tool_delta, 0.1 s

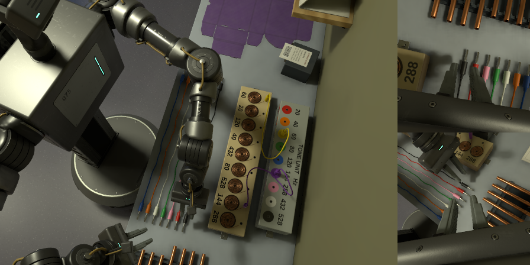R -148 927 46, 58 74 34, 50 0 -87, 22. L -35 1063 125, -12 87 -48, -97 0 24, 22. Base. Camera 1138, 0 93 36, 100 0 0

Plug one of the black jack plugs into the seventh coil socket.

R501499500500500500500 L497498499500501500500 B500500500
